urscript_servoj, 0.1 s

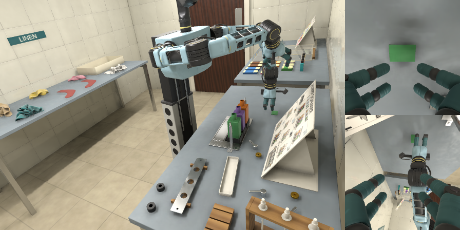R joints 97 11 -89 73 -63 63 39, 499 132 340, -5 61 -79, -95 -27 -16, 59, tips 19 -38 131, 19 38 131, -19 38 131, -19 -37 131. L joints 86 48 -123 102 -102 56 -14, 427 229 28, 0 0 -100, 30 -95 0, 39, tips 19 29 114, 19 -26 113, -19 -26 114, -19 26 113. Torso joints 765. Base. Camera 911 -934 686, -68 57 -46, 70 69 -17
servoj([1.6987, 0.1920, -1.5502, 1.2804, -1.0934, 1.0909, 0.6845]) # right
rq_move(119) # right
set_thumb([0.019, -0.038, 0.131]) # right
set_index([0.019, 0.038, 0.131]) # right
set_middle([-0.019, 0.038, 0.131]) # right
set_ring([-0.019, -0.037, 0.131]) # right
servoj([1.5093, 0.8435, -2.1499, 1.7864, -1.7782, 0.9690, -0.2462]) # left
rq_move(167) # left
set_thumb([0.019, 0.029, 0.114]) # left
set_index([0.019, -0.026, 0.113]) # left
set_middle([-0.019, -0.026, 0.114]) # left
set_ring([-0.019, 0.026, 0.113]) # left
set_torso([0.765])
set_base([0.000, 0.000, 0.0000])

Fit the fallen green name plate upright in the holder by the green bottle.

servoj([1.6993, 0.1925, -1.5503, 1.2821, -1.0936, 1.0902, 0.6861]) # right
rq_move(118) # right
set_index([0.019, 0.038, 0.132]) # right
set_ring([-0.019, -0.038, 0.131]) # right
servoj([1.5089, 0.8446, -2.1490, 1.7872, -1.7763, 0.9700, -0.2480]) # left
rq_move(163) # left
set_thumb([0.019, 0.030, 0.114]) # left
set_index([0.019, -0.028, 0.113]) # left
set_middle([-0.019, -0.029, 0.114]) # left
set_ring([-0.019, 0.028, 0.113]) # left
